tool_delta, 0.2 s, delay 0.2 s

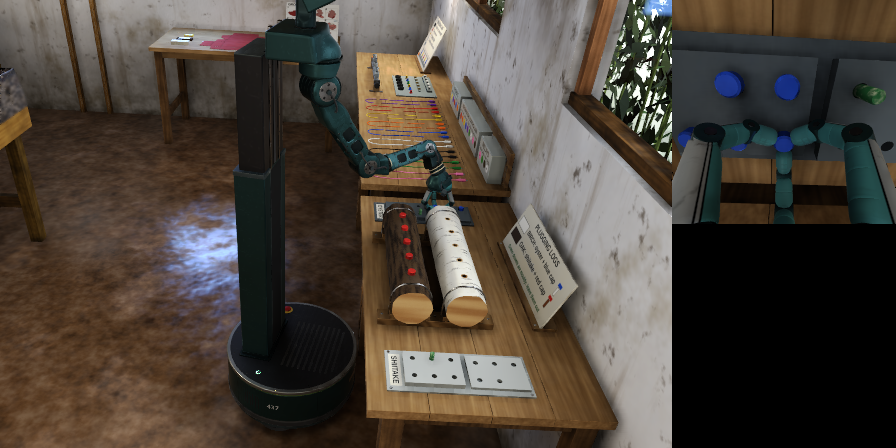R 432 1052 1892, 0 100 0, -88 0 48, 17, tips 0 -17 135, 15 9 135, -14 8 135. Base. Camera 1063, 2 51 86, 100 -5 0

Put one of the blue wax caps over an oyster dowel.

R502499462501499499485t500505497i492495495m509494495 B500500500
